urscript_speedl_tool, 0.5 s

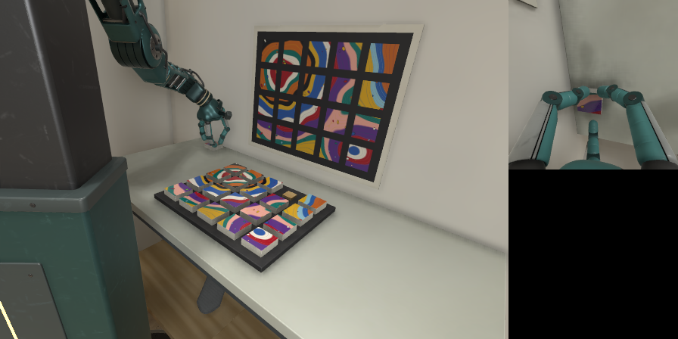R -124 319 952, 14 98 15, -94 18 -30, 49, tips 0 -16 153, 14 8 153, -58 34 153. Base. Camera 1194, 2 41 91, 100 -6 0

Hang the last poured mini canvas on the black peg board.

speedl(in_tool([0.000, 0.001, 0.030, 0.00, 0.00, -0.01]), a=5)
rq_move(169)
set_thumb([0.000, 0.000, 0.000])
set_index([0.000, 0.000, 0.000])
set_middle([0.000, 0.000, 0.000])
set_base([0.000, 0.000, 0.000])
